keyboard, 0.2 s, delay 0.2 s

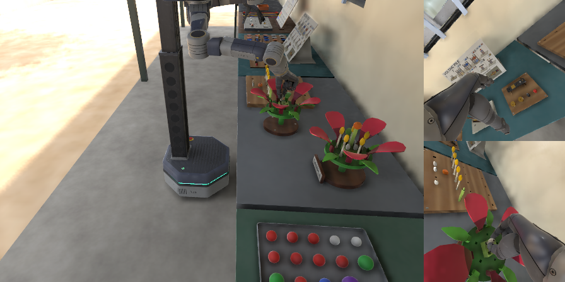R 299 524 1069, 0 100 0, 76 0 65, 2, tips 15 35 124, 16 59 125, 7 45 63, -10 42 56, -22 42 51. L 267 407 1946, -1 100 0, -100 -1 8, 96, tips 15 12 123, 21 -106 124, 4 -106 125, -13 -107 122, -28 -104 102. Base. Camera 1519, -1 58 81, 100 2 0

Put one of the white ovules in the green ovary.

R> d1 f3 x2
